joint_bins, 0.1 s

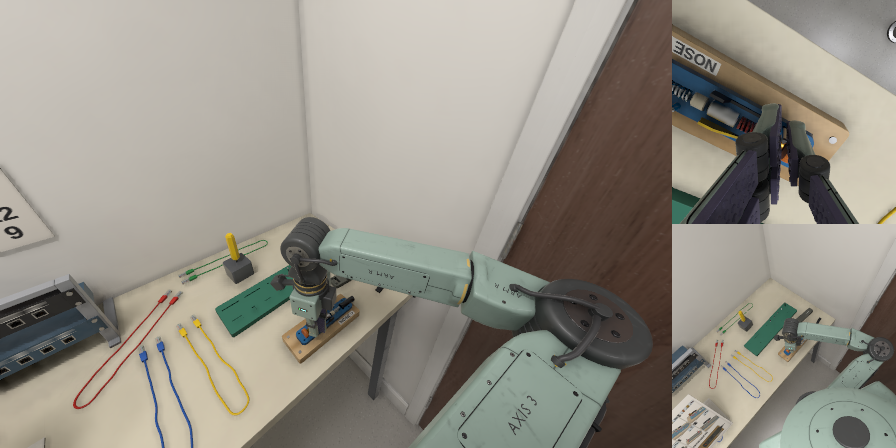R joints 80 99 -82 133 -79 90 -1, 567 -80 60, 2 -1 -100, -81 58 -2, 4. Torso joints 619. Base. Camera 240 -26 567, 79 -25 -57, -30 -95 0

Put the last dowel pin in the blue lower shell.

127 128 127 128 127 127 129 0 128 128 128 128
